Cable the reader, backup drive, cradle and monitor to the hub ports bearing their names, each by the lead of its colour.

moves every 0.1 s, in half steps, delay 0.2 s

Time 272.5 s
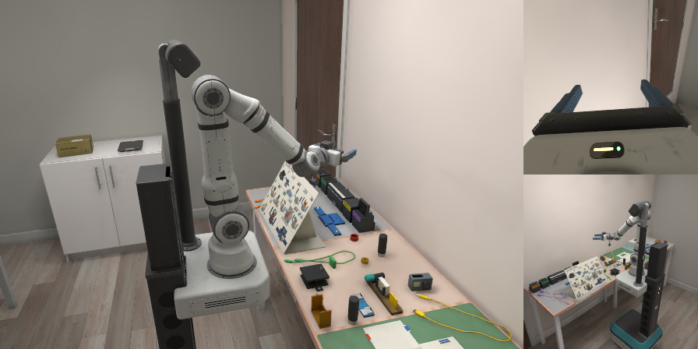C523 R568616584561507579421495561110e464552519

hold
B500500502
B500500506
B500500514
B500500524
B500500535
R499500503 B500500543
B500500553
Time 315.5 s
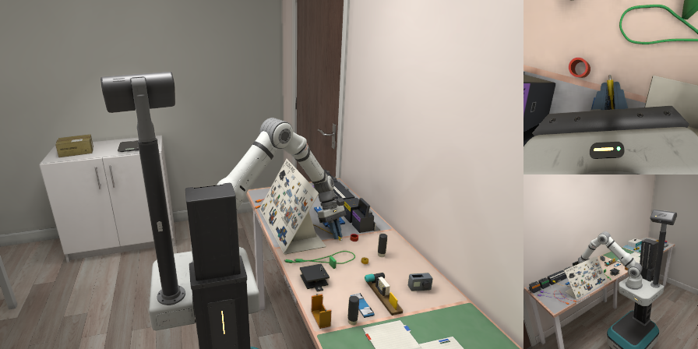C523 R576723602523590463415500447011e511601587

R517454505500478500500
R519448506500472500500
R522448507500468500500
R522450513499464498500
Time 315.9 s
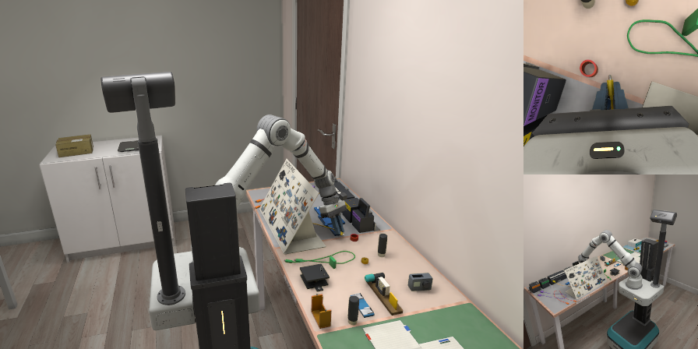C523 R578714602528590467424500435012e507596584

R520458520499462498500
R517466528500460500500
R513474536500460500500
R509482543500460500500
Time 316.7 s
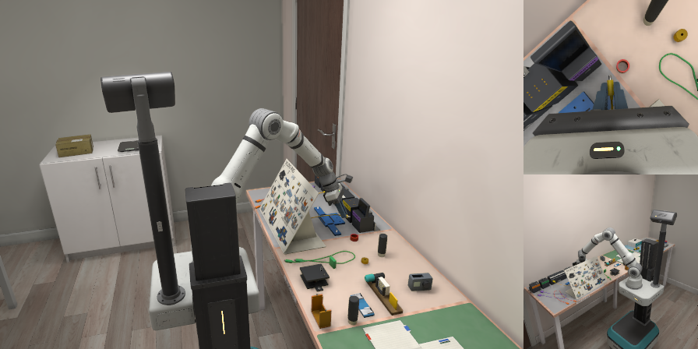C523 R584704616542590486469500405011e502591582

R494508566500462500500
R496510565499462498500
R496512561502464499500
R496510555502468499500
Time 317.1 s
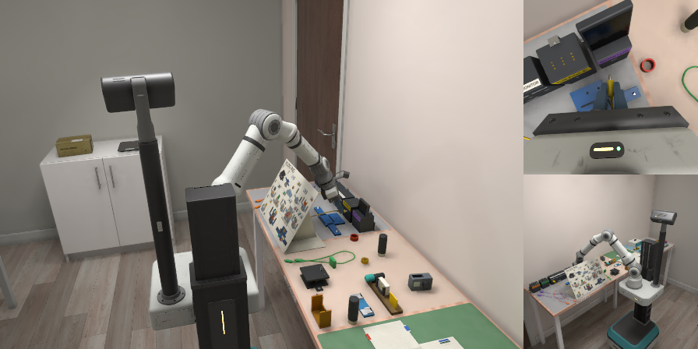C523 R583705630545589498496499400011e501593586

R497512546500472500500
R497518537500476500500
R498520529500482500500
R499520520502488499500
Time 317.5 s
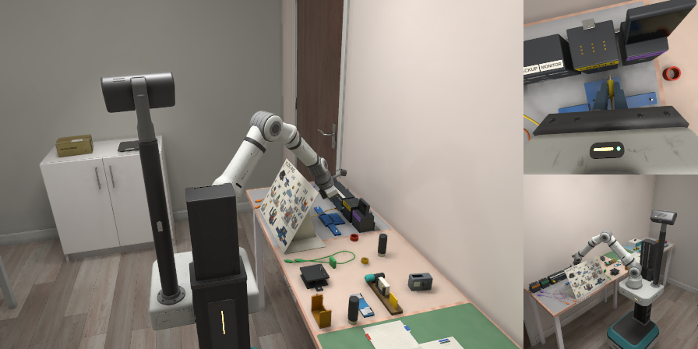C523 R583708638544589506514500401011e502595588

R500520511
R499522503500498500500
R500516500
R500510500
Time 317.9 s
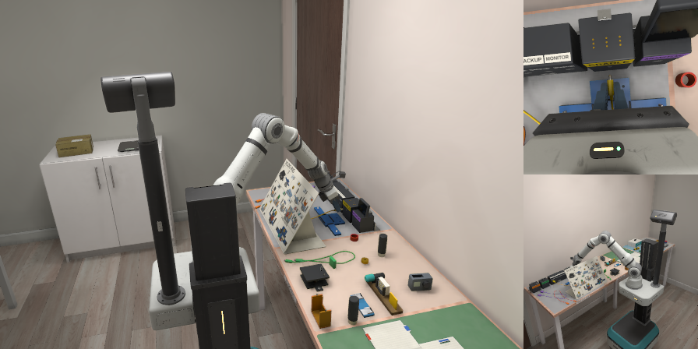C523 R582712642544589510522500402011e504598591

hold
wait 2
R502500499
R506500500
R511498502499498503500
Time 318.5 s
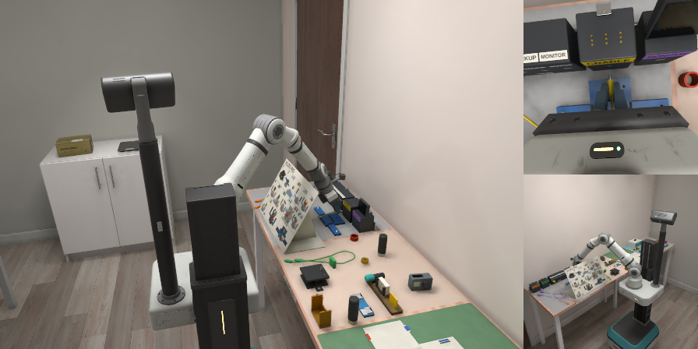C523 R582714642544589510522500402011e504599591

R514498503499498504500
R514498503
R511498502
R509498501
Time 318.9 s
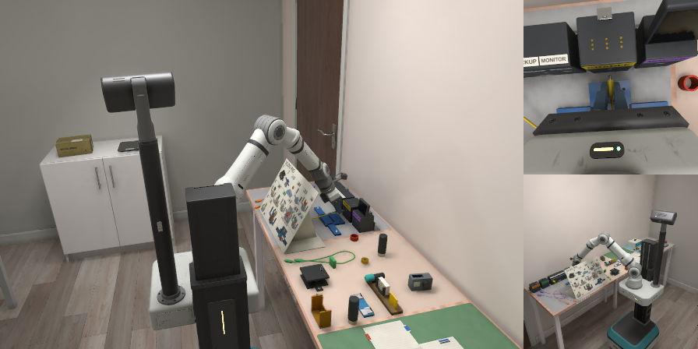C523 R585714643542590510523500403011e506600591

R509498501
R510500503
R510500503
R510500503
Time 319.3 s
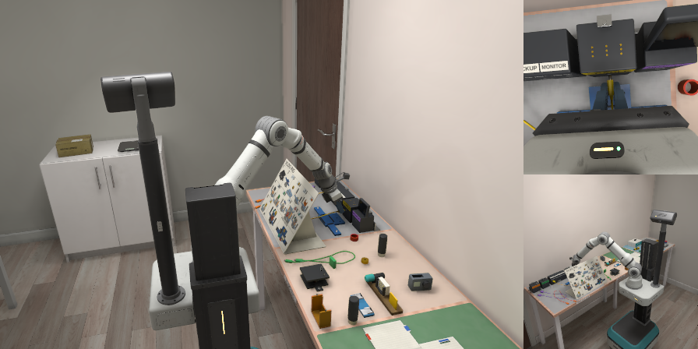C523 R587713643542590510523500403011e507601592

R511500502500500500500
hold
hold
hold
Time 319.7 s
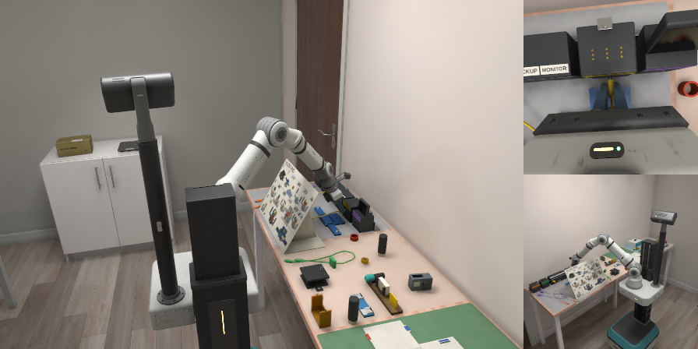C523 R587713643541591510523500403011e507602592

R513500502
R518500504501500496500
R525502506502500493500
R532502507
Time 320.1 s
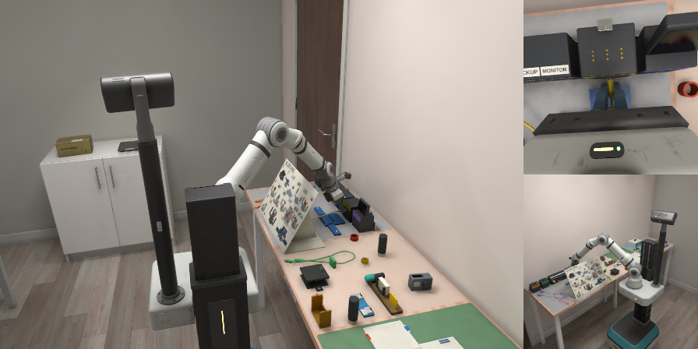C523 R588713643541591509523500403011e508602592

R535502509504500492500
hold
R518500504502500495500
R507500502501500497500
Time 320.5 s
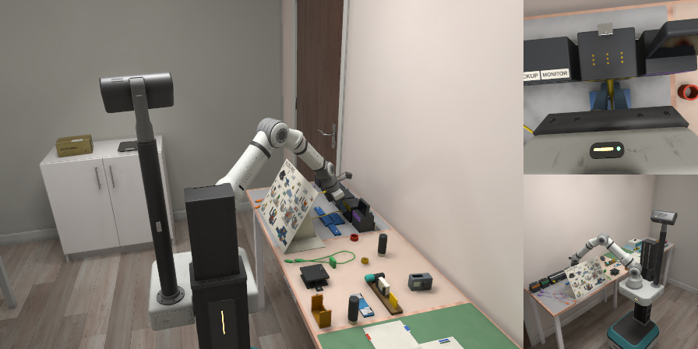C523 R589713643542590509523500403011e508603592

R503500501
R497500499500500500500
hold
hold
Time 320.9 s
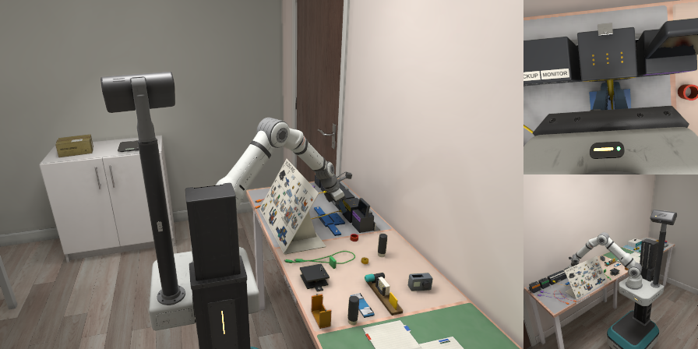C523 R589713643542590510523500403011e508602592

hold
R497500499500500500512
hold
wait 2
R498498501
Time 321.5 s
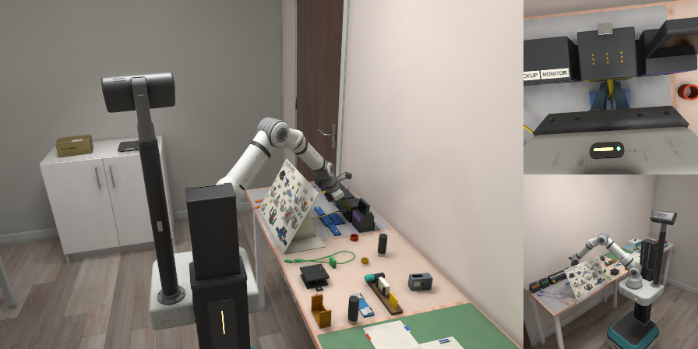C523 R589713643542590510523500403022e508602592

R496494499
R491486499
R488478496
R486470497
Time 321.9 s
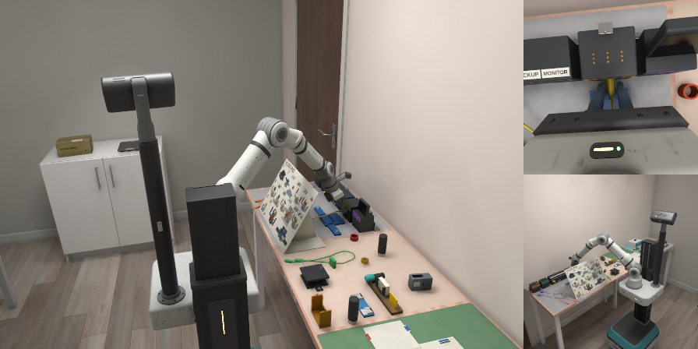C523 R588713643542590510523500403023e507602592

R484462497
R484458497
R488456496
R492462496
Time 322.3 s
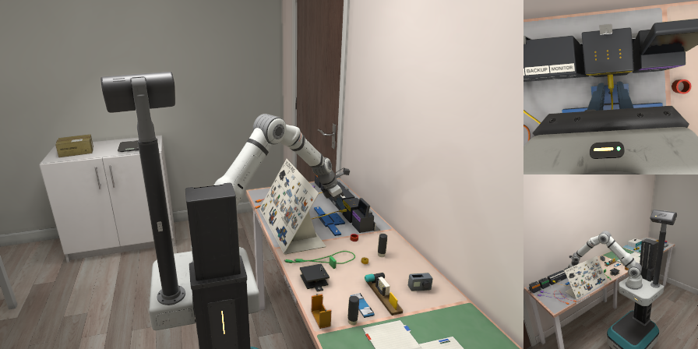C523 R585706643542590510523500403023e503596589

R496472499
R498484501
hold
hold
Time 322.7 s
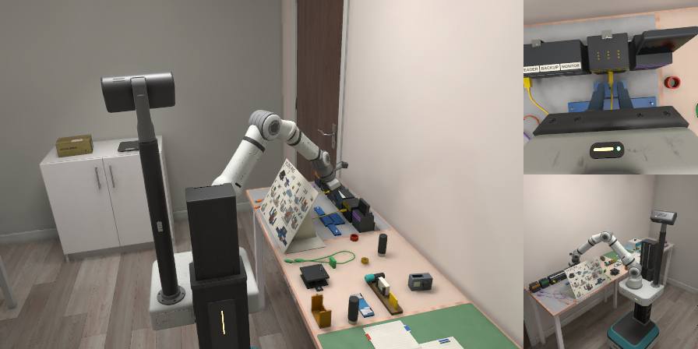C523 R584700642542590510523500403023e501593587

hold
B499500500
B492500500
B480500500
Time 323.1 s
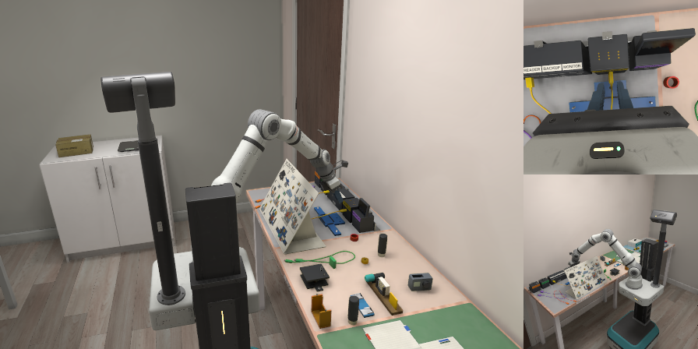C523 R584699642542590509523500403023e500593587

B467500500
B458500500
B455500501
B458500501
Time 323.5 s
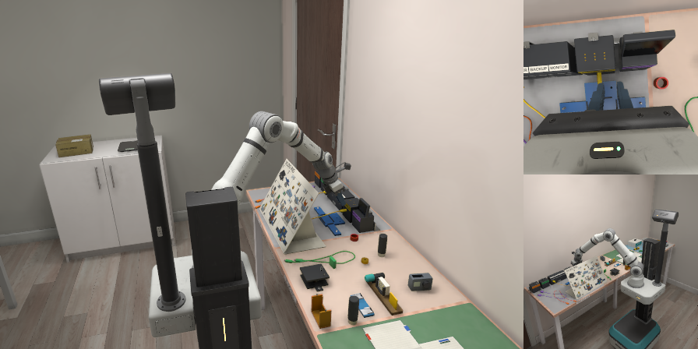C523 R586699631542590509522500403023e503593575

B467500501
B480500501
hold
hold
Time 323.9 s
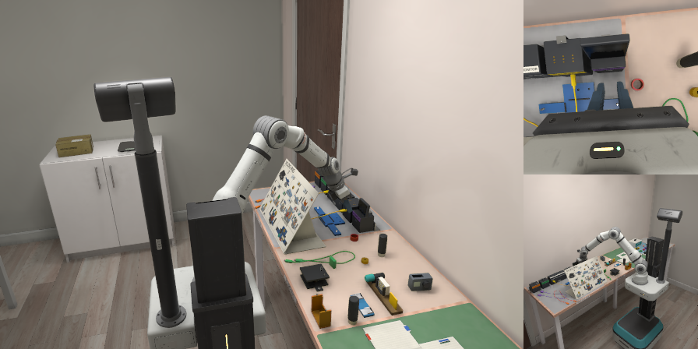C523 R589699618542590510523500403023e505593564

hold
hold
hold
hold
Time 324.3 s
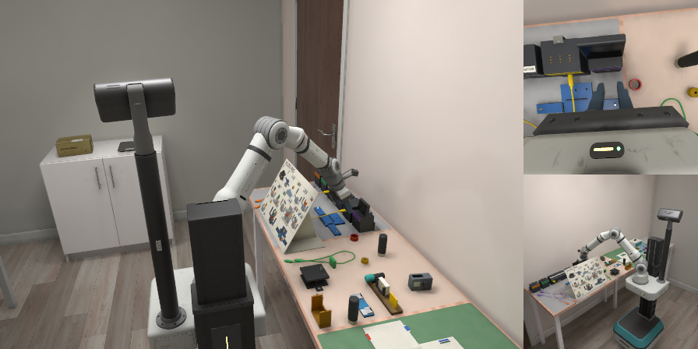C523 R589699617542590510523500403023e506593562

R502494495500498500500 B500500500
R506488487500496500500
R511478479500488500500
R515472471500478500500
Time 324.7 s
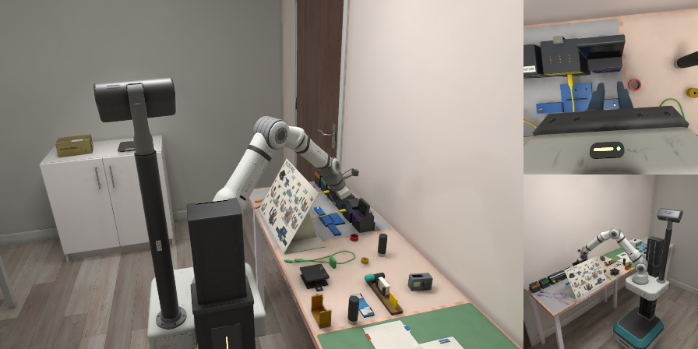C523 R589698616542590510523500403023e506593562

R516468467500472500500
R512468464502468499500
R506476464502464499500
R500482464500462500500
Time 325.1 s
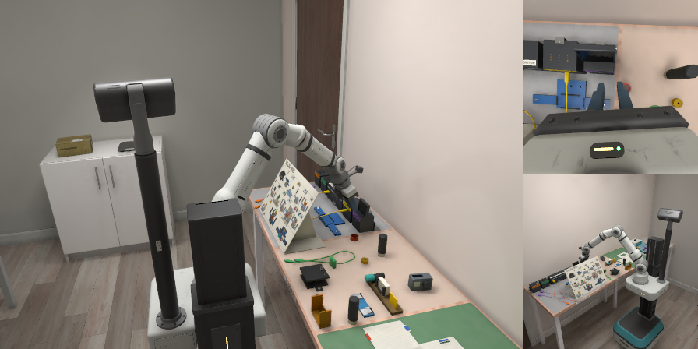C523 R592692610540590518541500409023e505589554

R491490463500460500500
R485494463500460500500
R475502460500460500500
R469508460500458500500
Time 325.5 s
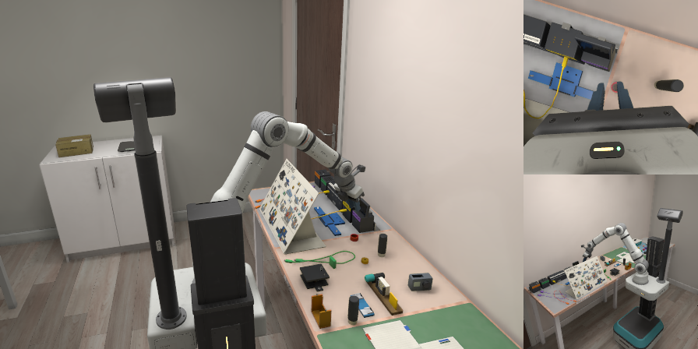C523 R591689602534590528564500423023e504585547

R463514462500458500500
R463514462500460500500
R460516461500460500500
R460516461500460500500
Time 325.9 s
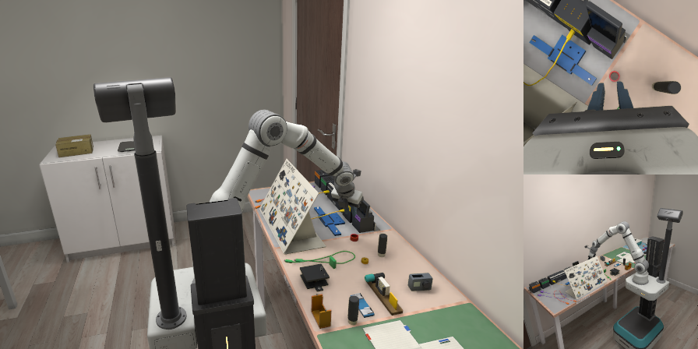C523 R584692594525590536583500444023e503583541

R462514459500460500500
R460514459500460500500
R460516459500460500500
R460516459500460500500
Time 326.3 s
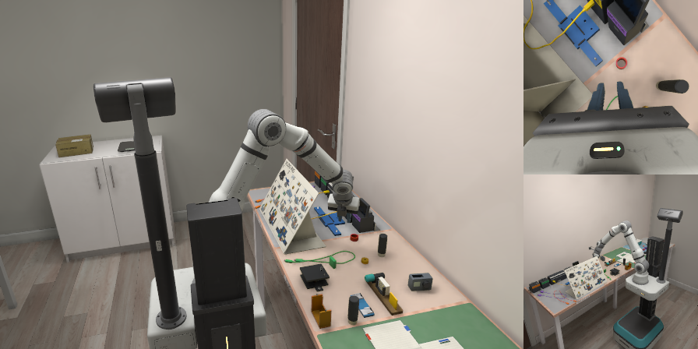C523 R576695586514590542595500468023e502581536

R462516459500460500500
R462516459500460500500
R459516457500460500500
R459516457500460500500
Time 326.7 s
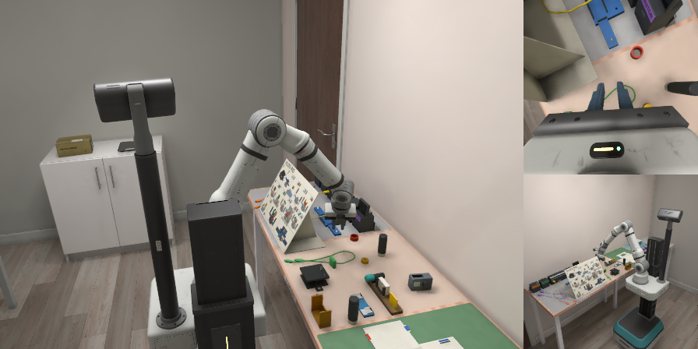C523 R569698579504590544600500492023e502581534

R461516457500460500500
R461516457500460500500
R461516457500460500500
R458514460500460500500
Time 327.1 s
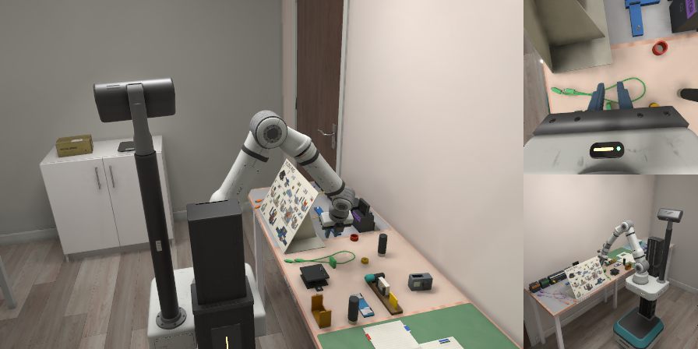C523 R560701569490590543597500524023e504581530

R458516466498460501500
R456516471498460501500
R452516479500460500500
R452514484500462500500
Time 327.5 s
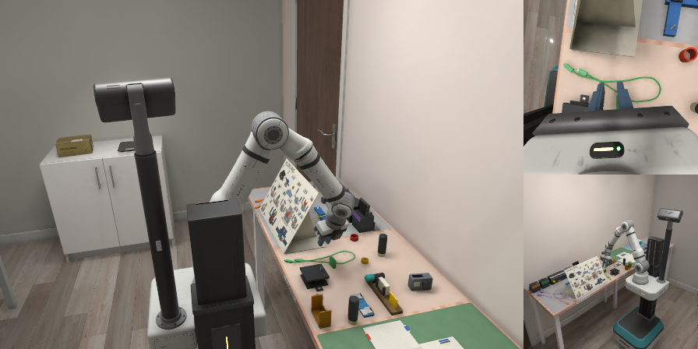C523 R552704563479590539588500547023e504581528

R449514493500462500500
R446514498498460501500
R444512505500460500500
R443512508500460500500
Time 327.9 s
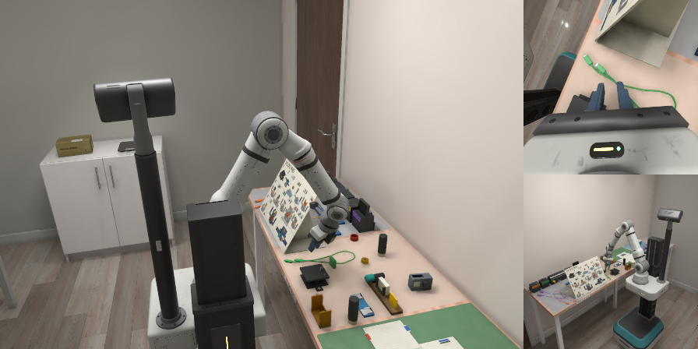C523 R542707560470590532572500569023e504581529

R443514508500462500500
R445514507500464500500
R451512507500466500500
R458510507500468500500
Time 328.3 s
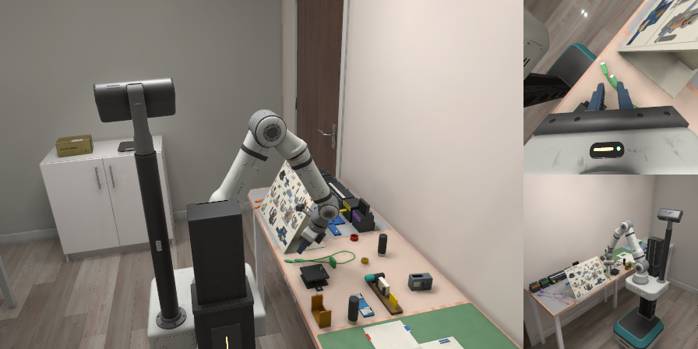C523 R531710561462590522550500586023e502581533

R470508505500476500500
R480504503500486500500
hold
R497500499
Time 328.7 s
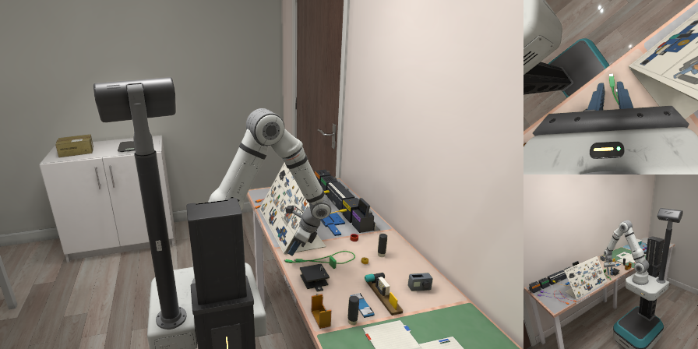C523 R523712563459590514532500595023e501581536

R500500500
hold
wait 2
R498506501
R498514501
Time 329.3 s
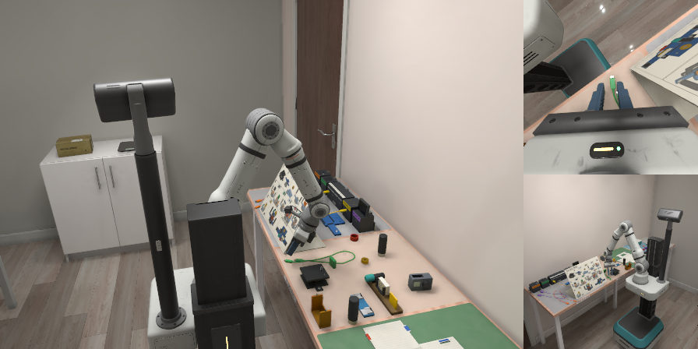C523 R522712563459590514531500595023e501581537

R495526504
R496534506
R496538506
R497534503
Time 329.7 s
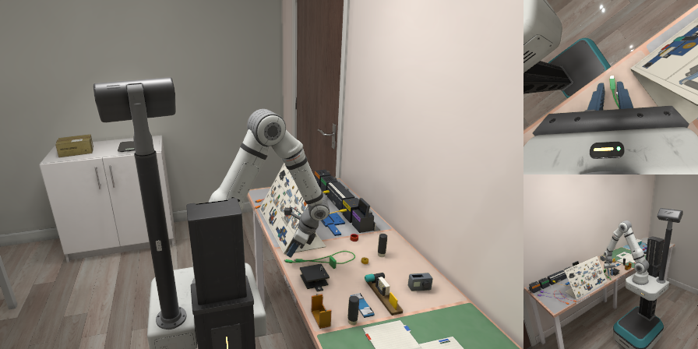C523 R521716563459590514531500595023e504583539

R496528501
R498522501
R501514502
R500508500
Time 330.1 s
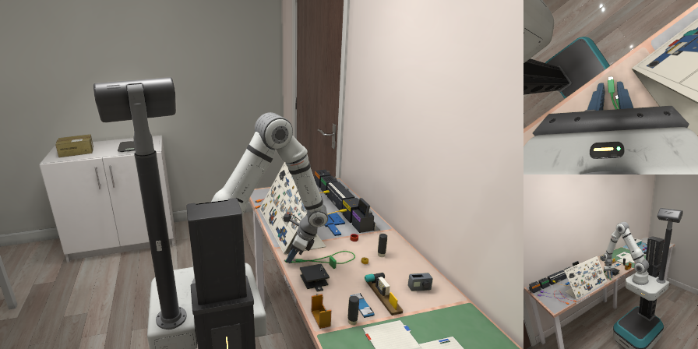C523 R521722564458590514531500595023e508586541

hold
R500504500
R500504500500498500478
hold
hold
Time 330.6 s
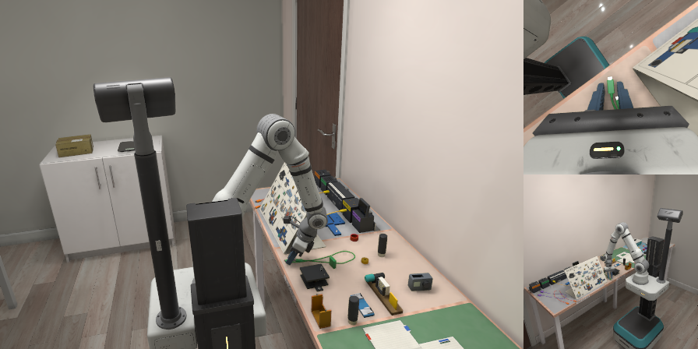C523 R521723564458590514531500595023e509586541

hold
hold
hold
hold
